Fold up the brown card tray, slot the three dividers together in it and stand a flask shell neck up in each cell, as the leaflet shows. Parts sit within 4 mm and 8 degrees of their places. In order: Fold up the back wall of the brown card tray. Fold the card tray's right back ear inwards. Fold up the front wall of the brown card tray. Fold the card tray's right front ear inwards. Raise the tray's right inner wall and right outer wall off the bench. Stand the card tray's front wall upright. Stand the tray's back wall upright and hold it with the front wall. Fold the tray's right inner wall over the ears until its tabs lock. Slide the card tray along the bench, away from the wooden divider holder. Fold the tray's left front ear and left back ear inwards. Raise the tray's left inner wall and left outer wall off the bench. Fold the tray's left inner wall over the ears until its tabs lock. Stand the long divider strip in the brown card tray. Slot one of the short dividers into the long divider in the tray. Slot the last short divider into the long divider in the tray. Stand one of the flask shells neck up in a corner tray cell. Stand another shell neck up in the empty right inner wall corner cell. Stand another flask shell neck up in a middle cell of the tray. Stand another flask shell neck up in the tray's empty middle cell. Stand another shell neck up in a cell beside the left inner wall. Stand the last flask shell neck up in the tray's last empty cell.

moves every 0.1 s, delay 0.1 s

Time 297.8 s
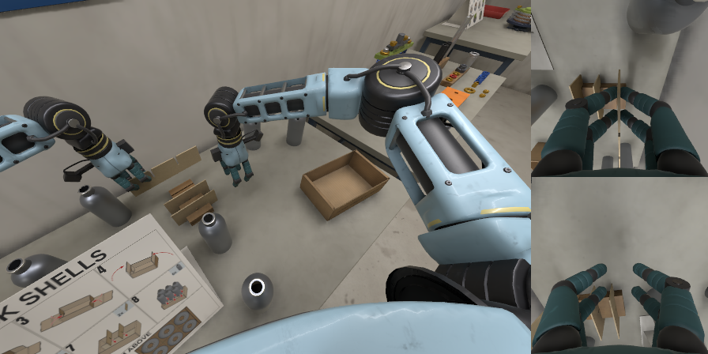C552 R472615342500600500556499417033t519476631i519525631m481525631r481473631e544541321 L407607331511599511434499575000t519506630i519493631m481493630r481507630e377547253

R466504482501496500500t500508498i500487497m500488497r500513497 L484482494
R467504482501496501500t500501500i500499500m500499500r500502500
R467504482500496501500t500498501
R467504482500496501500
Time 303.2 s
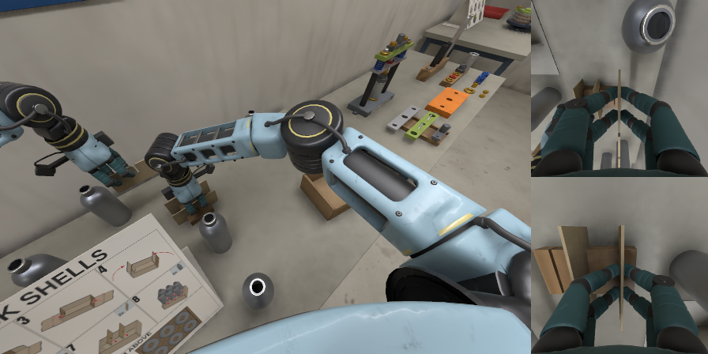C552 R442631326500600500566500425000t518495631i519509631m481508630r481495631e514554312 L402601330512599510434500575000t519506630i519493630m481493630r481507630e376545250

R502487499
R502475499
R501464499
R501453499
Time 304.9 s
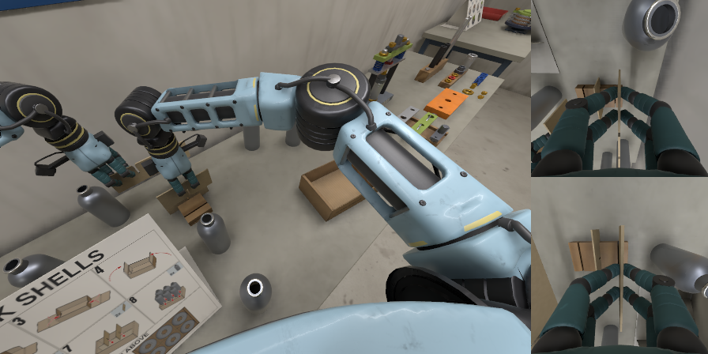C552 R442606326500600500566500425000t518495630i519509631m481508630r481495631e519541314 L403601330512599510434500575000t519506630i519493630m481493630r481507630e378545251

B502455500
B502448500
B503441500
B503436500
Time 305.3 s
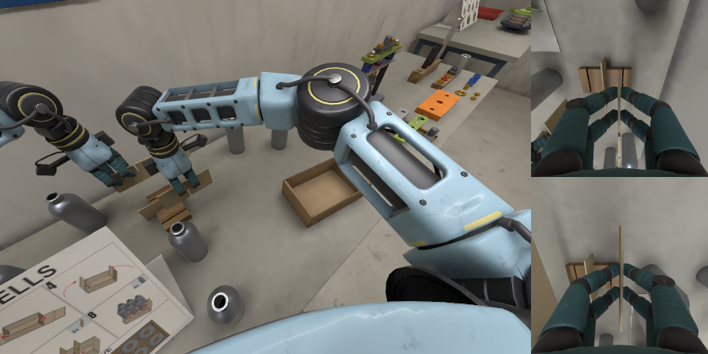C552 R442606326500600500566500425000t518495630i519509631m481508630r481495631e518541313 L402601330512599510434500575000t519506630i519493630m481493630r481507630e377545250

B504431500
B504428500
B504426500
B503426500
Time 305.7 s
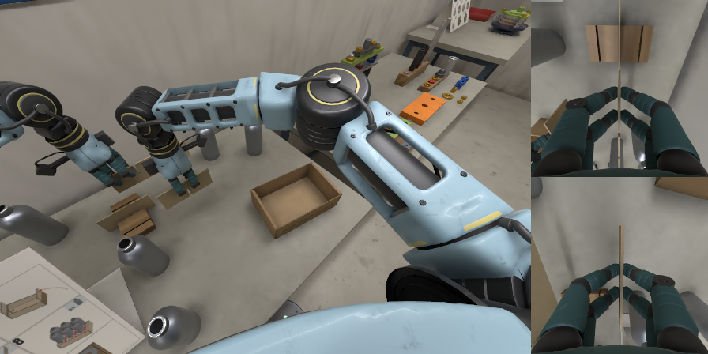C552 R442606326500600500566500425000t518495630i519509631m481508630r481495631e518541313 L402601330512599510434500575000t519506630i519493630m481493630r481507630e376545250

B503427500
B503430500
B503433500
B503437500
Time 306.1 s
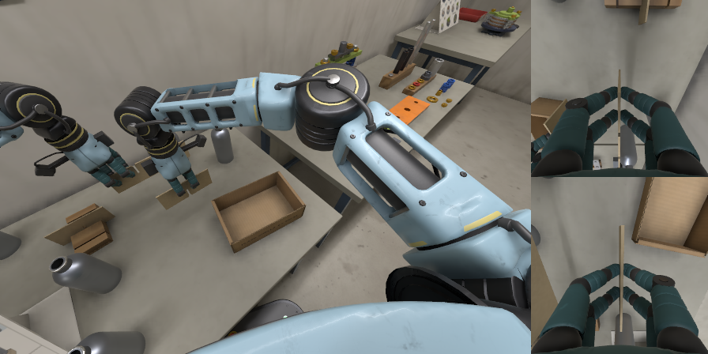C552 R442606326500600500566500425000t518495630i519509631m481508630r481495631e517541313 L402601330511599510434500575000t519506630i519493630m481493630r481507630e375545250

B503443500
B503450500
B502458500
B502467500
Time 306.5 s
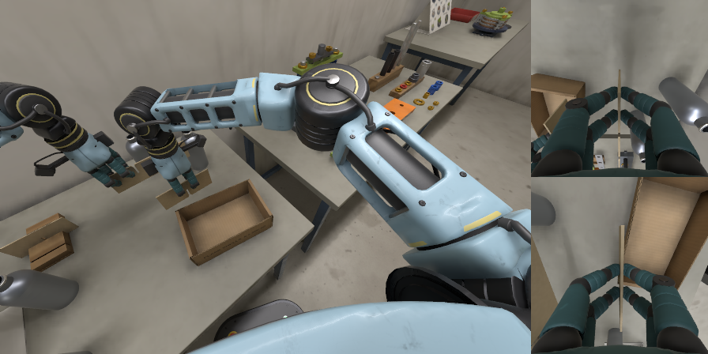C552 R441606326499600500566500425000t518495630i519509631m481508630r481495631e516541313 L402601330511599510434500575000t519506630i519493630m481493630r481507630e375545249

B501476500
B501485500
hold
hold
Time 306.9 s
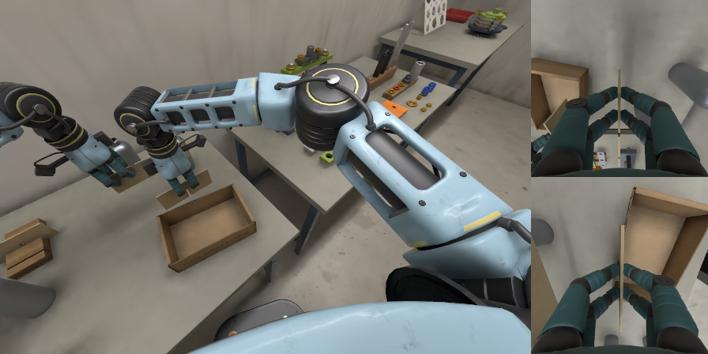C552 R441606325499600500566500425000t518495630i519509631m481508630r481495631e516541313 L402601330511599510434500575000t519506630i519493630m481493630r481507630e375545249

Rt500514493i500477487
hold
hold
hold
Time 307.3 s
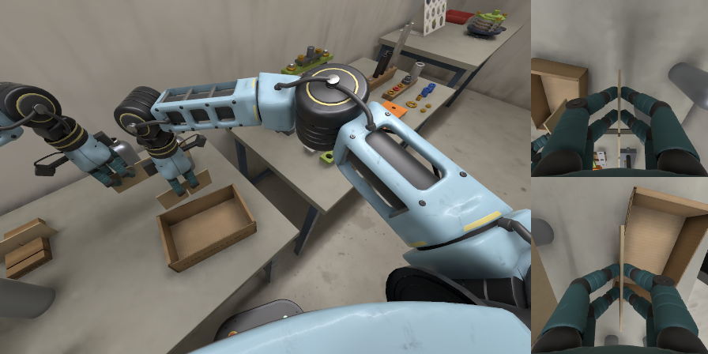C552 R442606326500600500566500425000t518495631i519509631m481508630r481495631e518541313 L402601330512599510434500575000t519506630i519493630m481493630r481507630e376545250

hold
hold
R509493497500490500500
R517487495500479500500
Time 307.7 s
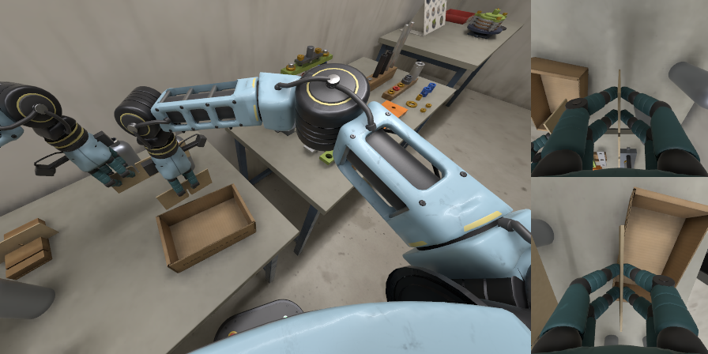C552 R442606326500600500566500425000t518495631i519509631m481508630r481495631e517541313 L402601330512599510434500575000t519506630i519493630m481493630r481507630e376545250

R528479493500467500500
R534475492500459500500 L504499498
R538471491500454500500 L513501490
R539471490500451499500 L524503480
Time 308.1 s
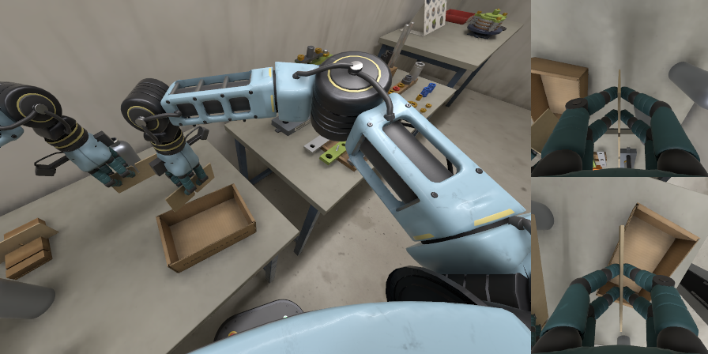C552 R448601324499600500585501447000t518495631i519509631m481508630r481495631e525538316 L402601330512599510434500575000t519506630i519493630m481493630r481507630e376545250

R539470490500451499500 L538505469
R538471490500452499500 L547507461
R534474491499458499500 L553508457
R528479493499465499500 L556509455
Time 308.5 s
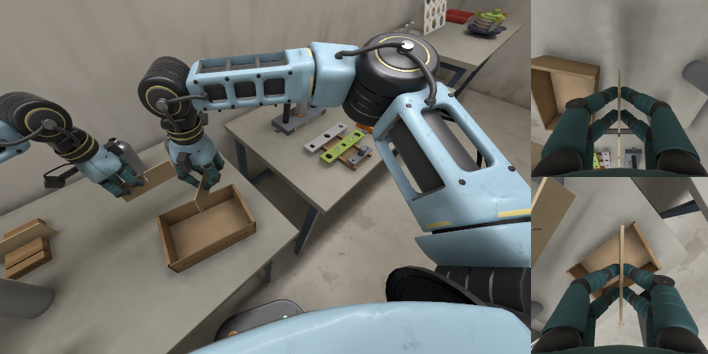C552 R460592321499600501600501498000t518495631i519509631m481508630r481495631e538534319 L412603322511599511434499575000t519506630i519493630m481493630r481507630e374546246

R518487495499478499500 L556509454
L555509455e500499501
L548508460
L539506467
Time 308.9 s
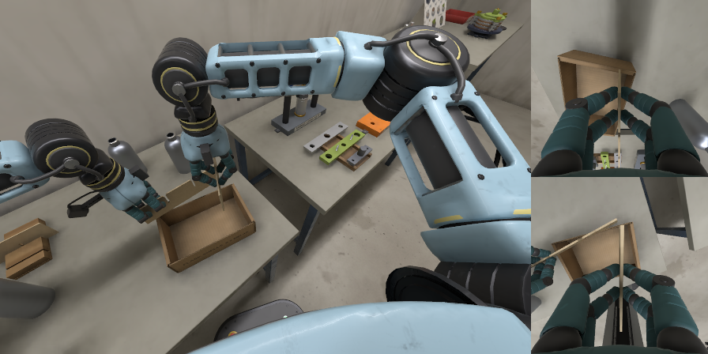C552 R467586320500600500596500529000t518495631i519509631m481508630r481495631e544533320 L429606308511599511434499575000t519506630i519493630m481493630r481507630e373546244

L525504479
L514502489
hold
R501499499
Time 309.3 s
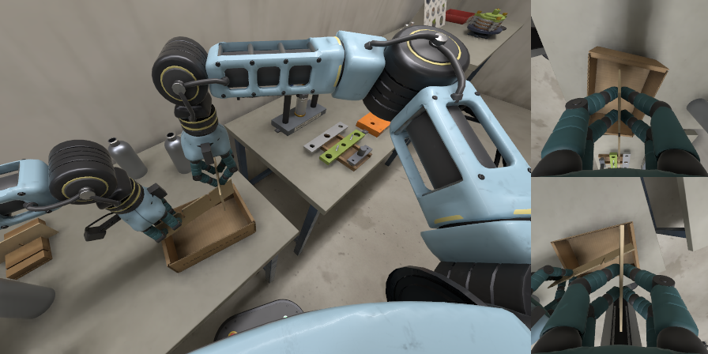C552 R467586320500600500596500529000t518495631i519509631m481508630r481495631e544533320 L439607300511599511434499575000t519506630i519493630m481493630r481507630e374546246

hold
L501499499500500499500
hold
hold
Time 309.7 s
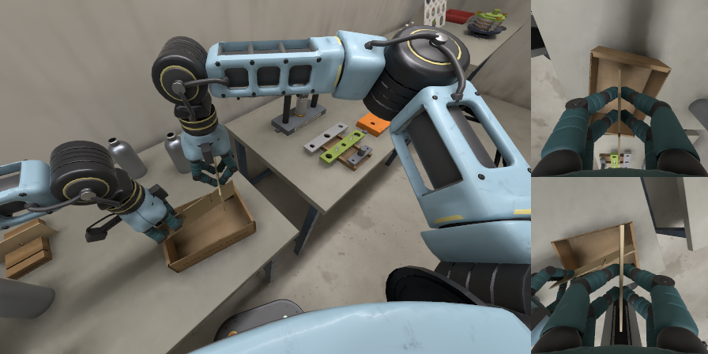C552 R467586320500600500596500529000t518495631i519509631m481508630r481495631e544533320 L439607300512599510434500575000t519506630i519493630m481493630r481507630e374546246

hold
L501508499
L501517500500500501500
L501522500500501501500
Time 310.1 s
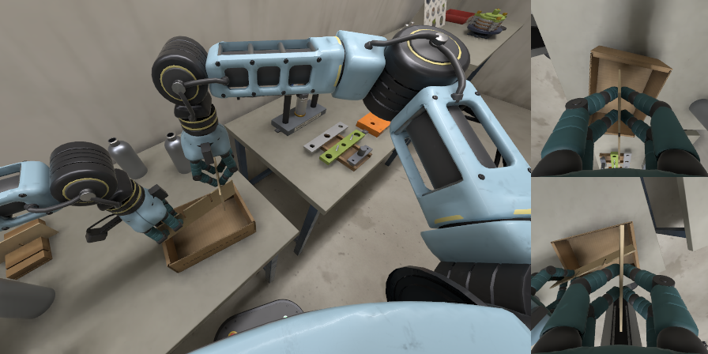C552 R467586320500600500596500529000t518495631i519509631m481508630r481495631e544533320 L439609300512599510434500575000t519506630i519493630m481493630r481507630e374546246

L500522502500504501500
R501500499500499500500 L498518504500509500500
L495516506500514500500
L495515507501515500500
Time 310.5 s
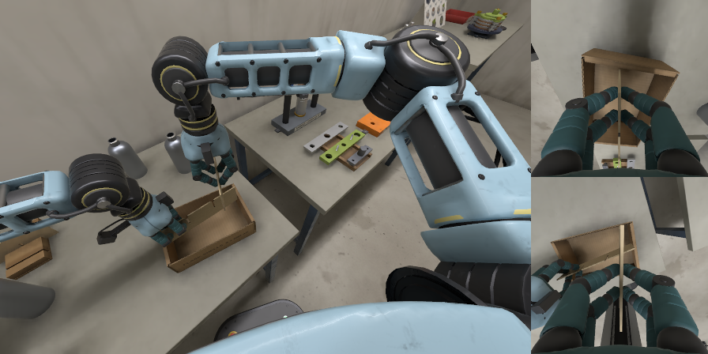C552 R467586320500600500596500529000t518495631i519509631m481508630r481495631e544533320 L439616301512599509439500579000t519506630i519493630m481493630r481507630e374549247

L496515506501514500500
L498516504
R501501499 L499517502500505500500
R498512497 L500517500
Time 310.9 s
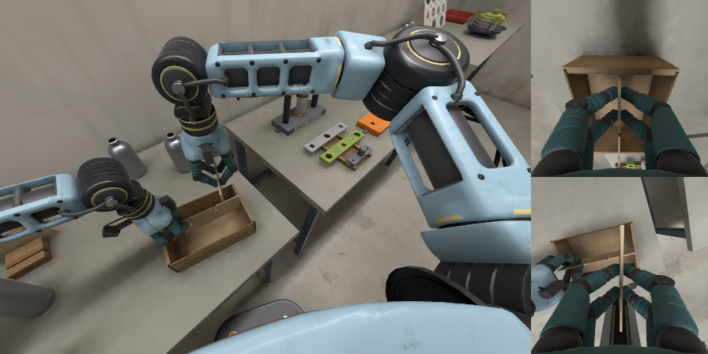C552 R467586320500600500595500530000t518495631i519509631m481508630r481495631e544533320 L437621303514599508450500587000t519506630i519493630m481493630r481507630e374551248

R494526495 L501518499e502505504
R489542492 L501519499e502504504
R486551491 L501519500
R486550491 L500518499
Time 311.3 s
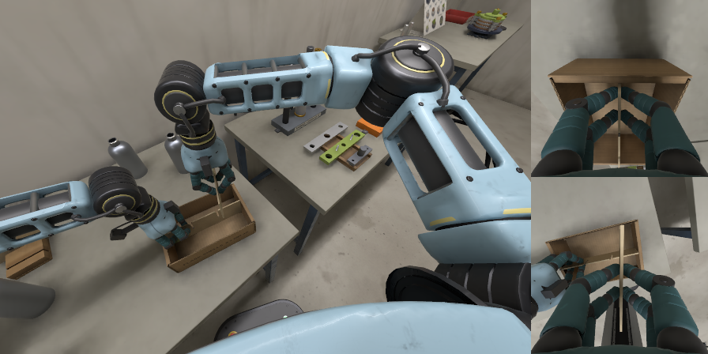C552 R465595318501600500595500530000t518495631i519509631m481508630r481495631e542536320 L437627303514599507451500587000t519506630i519493630m481493630r481507630e375553249

R489543492 L501515499
R493527494 L501510499
hold
R500504498 L501501499
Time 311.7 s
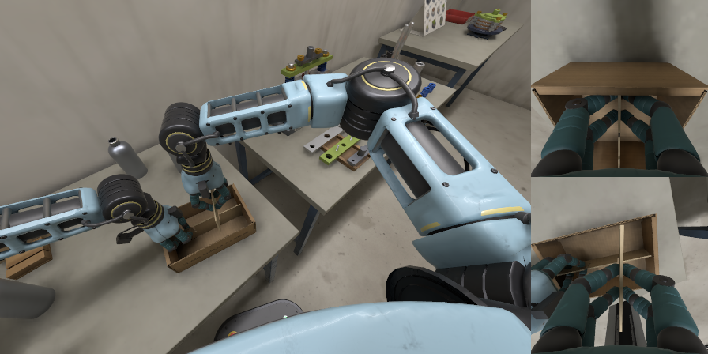C552 R461608316501600500595499530000t518495631i519509631m481508630r481495631e537542321 L437632303514599507451500587000t519506630i519493630m481493630r481507630e375555250

hold
hold
hold
R500506499
R500512499501500501500
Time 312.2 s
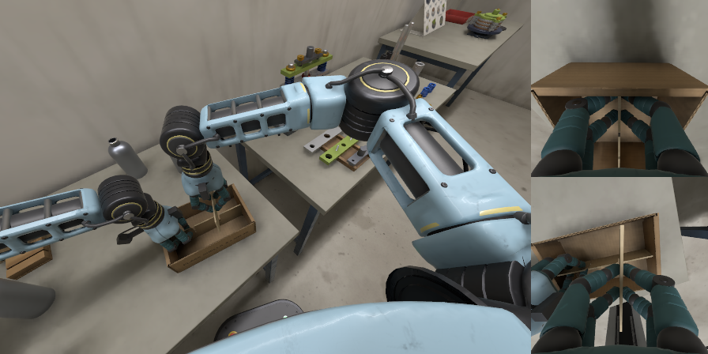C552 R461609316500600500595500530000t518495631i519509631m481508630r481495631e536543321 L437632303514599507451500587000t519506630i519493630m481493630r481507630e375555250

R500517499501498501500
R501518499500496501500
R501518499500491500500
R501516499500486500500
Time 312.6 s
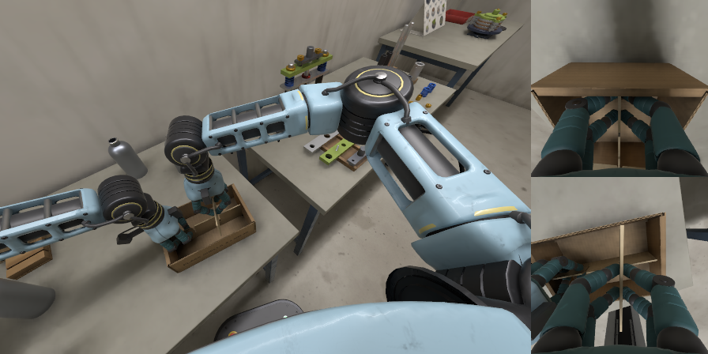C552 R461614316500600500595500532000t518495631i519509631m481508630r481495631e536545321 L437632303514599507451500587000t519506630i519493630m481493630r481507630e375555250

R501515499500485500500
R501514499500486501500
R501516500
R501517500t500513493i500476486m500478487
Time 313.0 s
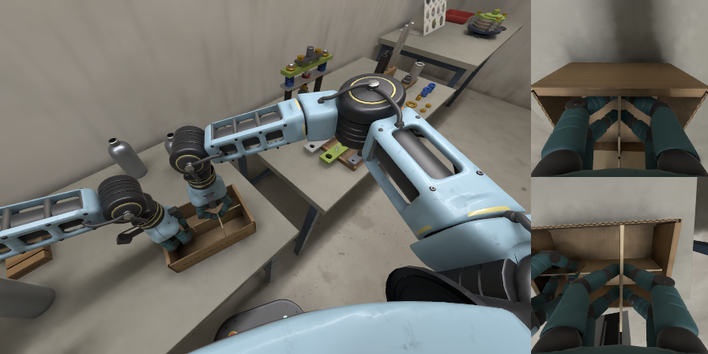C552 R460619316500600500588500547000t518495631i519509631m481508630r481495631e535548321 L437632303514599507451500587000t519506630i519493630m481493630r481507630e375555250

R501519500501498500500
R501519499
R501519499
R501519499
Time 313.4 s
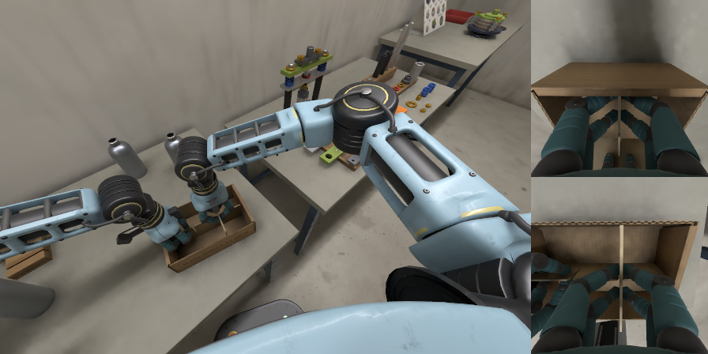C552 R460626316500600500587500549000t518495631i519508630m481508630r481495631e535551321 L437632303514599507451500587000t519506630i519493630m481493630r481507630e375555250

R501518499
R501515499
R501510499
hold
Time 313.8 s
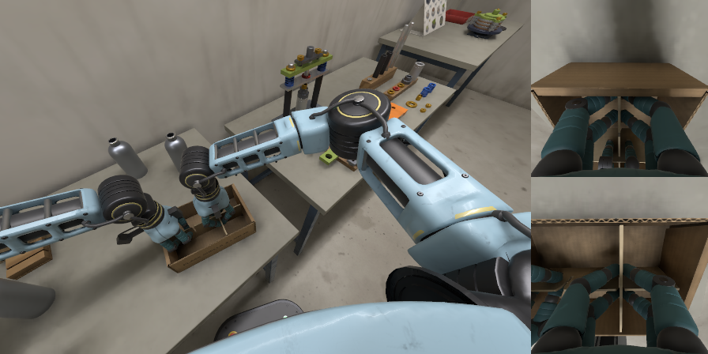C552 R460631316500600501587500549000t518495631i519508630m481508630r481495631e534554321 L437632303514599507451500587000t519506630i519493630m481493630r481507630e375555250

hold
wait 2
Rt500507497i500488494m500488495r500511495 Lt500493497i500512494m500512494r500489494
Rt500501500i500501500m500499500r500499500 Lt500499500i500499500m500501500r500501500
Rt500498500i500502500m500502500r500498500 Lt500502500i500498500m500498500r500502500
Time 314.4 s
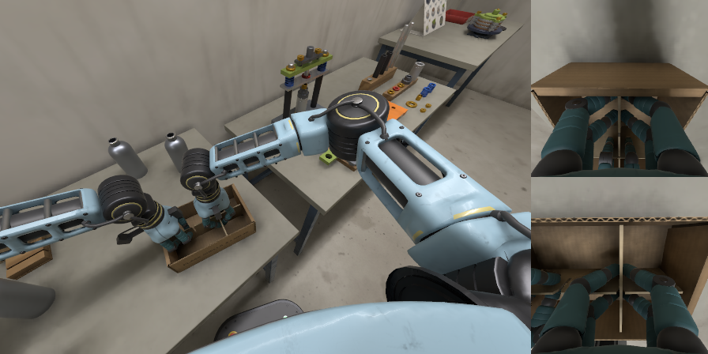C552 R460632316500600501587500549000t518495631i519509631m481508630r481494631e534554321 L437632303514599507451500587000t519507631i519493630m481493630r481507630e375555250

Rt500496500i500504500m500504500r500496500 Lt500504500i500496500m500496500r500504500
Rt500488500i500510500m500511500r500489500 Lt500511500i500490500m500489500r500510500
Rt500483500i500515500m500516500r500484500 Lt500516500i500486500m500485500r500514500
Rt500487500i500509500m500511500r500487500 Lt500512500i500489500m500489500r500511500
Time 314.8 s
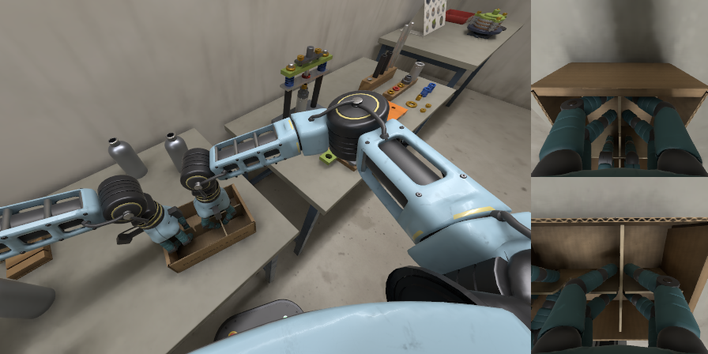C552 R460632316500600501587500549012t519487631i519516631m481515631r481487631e534554321 L437632303514599507451500587012t519514631i519486631m481486631r481514631e375555250

Rt500494500m500505500r500493500 Lt500506500i500494500m500494500
Lt500501500
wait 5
R501496500 L501496499
R501489500e500491501 L501489499
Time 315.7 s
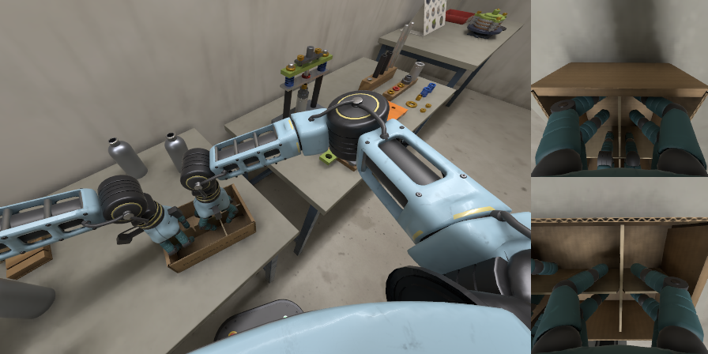C552 R460632316500600501587500549029t519478631i519522631m481523631r481478631e534554321 L437632303514599507451500587029t519523631i519478631m481478631r481522631e375555250

R502475499 L501475499
R502460499 L501460500
R502457499 L489453499500499501500
R501469499 L467457497499498502500
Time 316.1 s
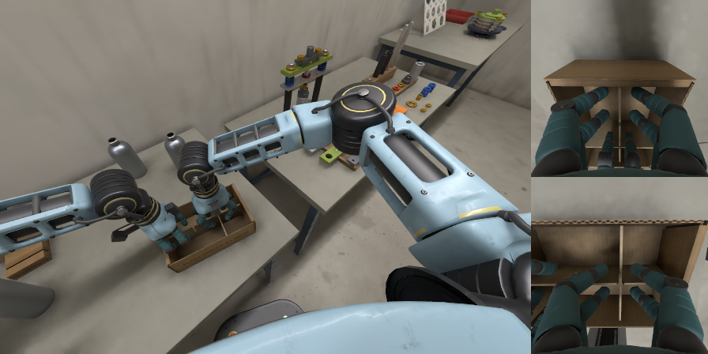C552 R461626316499600501587500549029t519478631i519522631m481523631r481478631e535550321 L437626303514599508451500587029t519523631i519478631m481478631r481522630e375553248

L444469495499497502500
L427482495498496503500e486496453
L419492494498496503500e489499453
L416497493498495503500e493501458
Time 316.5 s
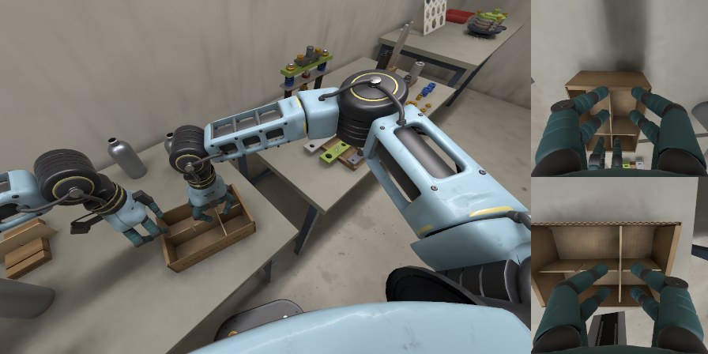C552 R460618316499600501587500549029t519478631i519522631m481523631r481478631e535546321 L423614302512599508449500586029t519523631i519478631m481478631r481522630e371550237

R502500500 L415499493498495504500e495503463
L415499493498495504500e498502470
L415499493498496504500
L414500493498496504500
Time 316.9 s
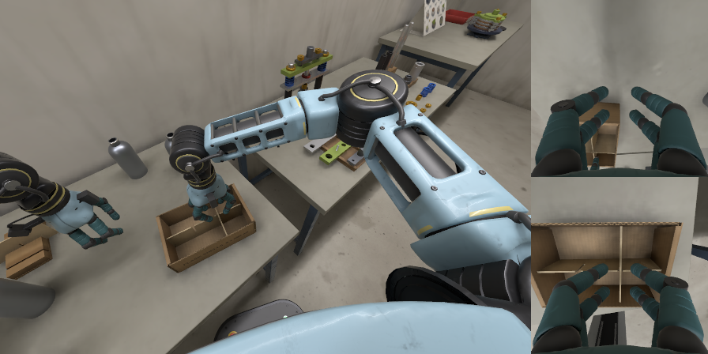C552 R461618316499600501587500549029t519478631i519522631m481523631r481478631e536546321 L396614300509599506444500583029t519523631i519478631m481478631r481522630e369550224

L414500493498496504500
L414500493498495504500
L414499493498495504500
L414499493498495504500
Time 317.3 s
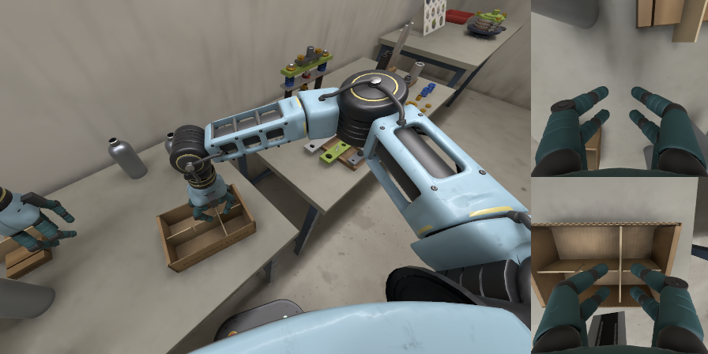C552 R461618316500600501587500549029t519478631i519522631m481523631r481478631e536546321 L368614298506600504441500581029t519523631i519478631m481478631r481522630e369551219

L414499493498496504500
L415500493498496504500
L424505493498496505500e504500536
L440514494498496504500e504503535
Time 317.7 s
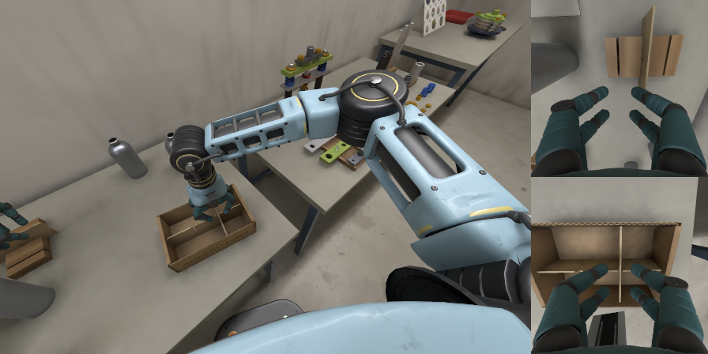C552 R461618316500600501587500549029t519478631i519522631m481523631r481478631e536546321 L340614296504600502437501578029t519523631i519478631m481478631r481522630e369551225

L460516495499497504500e504504528
L478512497
hold
hold
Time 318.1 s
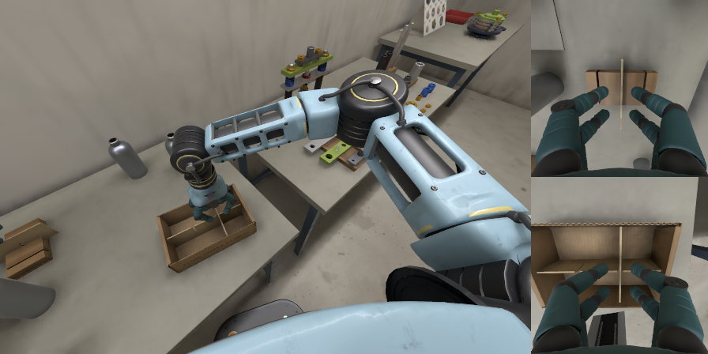C552 R461619316500600501587500549029t519478631i519522631m481523631r481478631e536546321 L324618295502600500434501575029t519523631i519478631m481478631r481522630e370552234

hold
hold
hold
L508506504
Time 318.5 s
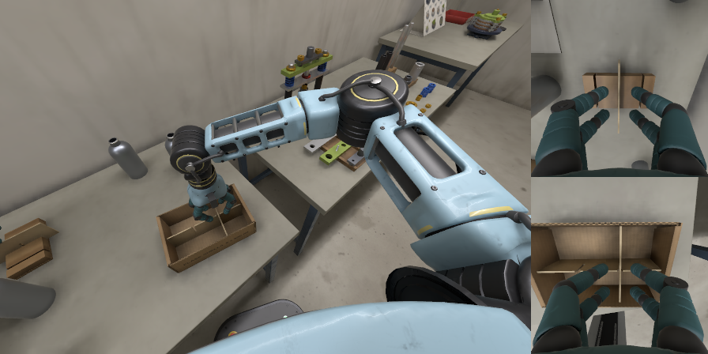C552 R461618316500600501587500549029t519478631i519522631m481523631r481478631e536546321 L323619295500600500434500575029t519523631i519478631m481478631r481522630e370552234

L513513508499501501500
L513522509
L508526506
L504527501
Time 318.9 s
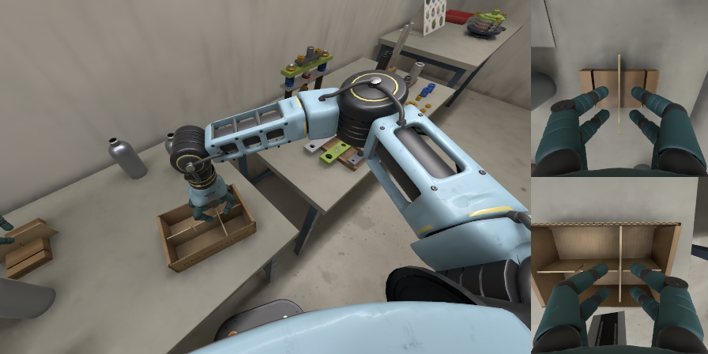C552 R461618316500600501587500549029t519478631i519522631m481523631r481478631e536546321 L326623297499600499435500576029t519523631i519478631m481478631r481522630e370553235

L502524499
L502516499
hold
hold
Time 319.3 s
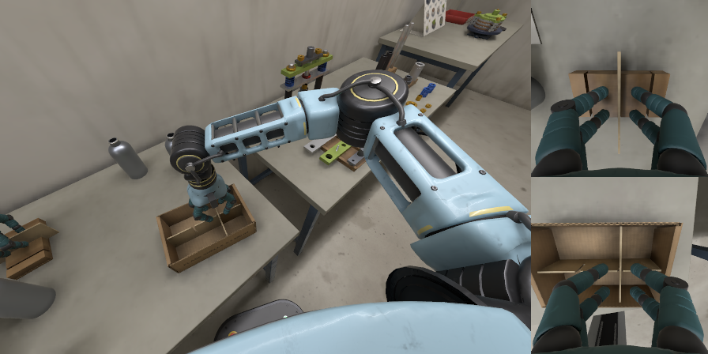C552 R461618316500600501587500549029t519478631i519522631m481523631r481478631e536546321 L327631297500600499435500576029t519523631i519478631m481478631r481522630e371556237

L501499499
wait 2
Lt500496500i500504500m500504500r500496500
hold
Lt500496500i500504500m500504500
